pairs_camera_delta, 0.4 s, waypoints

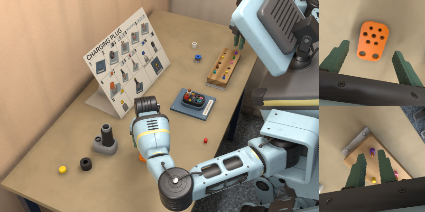R 376 -289 1700, 1 70 71, 58 58 -57, 22. L -44 148 1321, 0 70 72, -96 -19 18, 76. Base. Camera 1091, 0 -70 -71

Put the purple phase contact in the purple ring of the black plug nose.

R: position x=+0 y=+15 z=+16 rotation rx=+0.1 ry=+0.0 rz=+0.0
